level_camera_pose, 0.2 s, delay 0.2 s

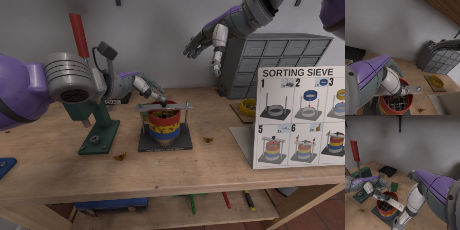R 60 107 343, -47 87 -13, -27 0 96, 96, tips 15 -36 106, 21 130 107, 4 130 108, -12 131 104. L -33 196 358, 81 57 11, 14 0 -99, 19, tips 15 -23 125, 15 -71 126, 6 -43 74, -10 -40 66. Base. Head -4 38. Camera 385, 0 61 79, 100 0 0
R515527336453587487473500596096t500500500i500500500m500500500r500500500 L492549339581557511514500401019t500500500i500500500m500500500r500500500 B500500500 E500500

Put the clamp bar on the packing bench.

L492555339581557511514500401000t500492500i500510500r500499499
